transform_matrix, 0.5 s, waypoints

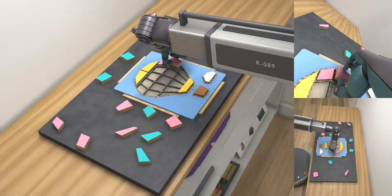R 579 -247 54, 0 -4 -100, -40 -92 3, 5, tips 18 29 104, 18 66 105, 7 33 70, -8 29 64, -17 31 56. Base. Camera 194 697 830, 35 -65 -68, -91 -40 -8
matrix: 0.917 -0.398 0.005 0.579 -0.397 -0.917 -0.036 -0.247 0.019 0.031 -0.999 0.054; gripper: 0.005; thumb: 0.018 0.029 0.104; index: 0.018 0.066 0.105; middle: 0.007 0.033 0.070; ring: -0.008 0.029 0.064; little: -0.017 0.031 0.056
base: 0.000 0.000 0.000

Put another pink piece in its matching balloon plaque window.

matrix: 0.918 -0.398 0.004 0.579 -0.397 -0.917 -0.035 -0.247 0.017 0.031 -0.999 0.043; gripper: 0.000; thumb: 0.018 0.033 0.102; index: 0.019 0.061 0.102; ring: -0.009 0.029 0.062; little: -0.017 0.031 0.057
